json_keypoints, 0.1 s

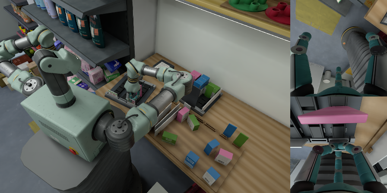R 393 -22 69, -13 3 -99, -53 -85 4, 1, tips 0 -8 146, 6 2 146, -10 5 147. L 273 401 205, 0 0 -100, 68 -74 0, 142, tips 0 82 147, 71 -41 147, -71 -41 147. Base. Camera -200 -450 929, 57 32 -75, 50 -87 1
{"right": {"points": [409.0, -25.3, 188.1, 399.0, -12.6, 68.7, 387.9, -30.5, 69.6], "thumb": [0.0, -8.4, 145.6], "index": [6.1, 1.7, 145.7], "middle": [-9.7, 5.1, 146.8]}, "left": {"points": [272.4, 401.1, 324.6, 327.4, 341.3, 204.7, 217.7, 460.6, 204.4], "thumb": [0.0, 81.9, 146.6], "index": [71.1, -41.1, 146.5], "middle": [-71.1, -41.1, 146.5]}, "base": [0.0, 0.0, 0.000]}

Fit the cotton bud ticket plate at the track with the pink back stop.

{"right": {"points": [408.4, -25.8, 182.9, 398.2, -13.6, 63.6, 387.6, -30.6, 64.4], "thumb": [0.0, 0.8, 140.7], "index": [-6.2, -3.6, 137.9], "middle": [5.1, -3.0, 137.8]}, "left": {"points": [272.4, 400.8, 324.6, 327.4, 341.2, 204.7, 217.6, 460.5, 204.6], "thumb": [0.0, 82.0, 146.6]}, "base": [0.1, 0.1, 0.000]}
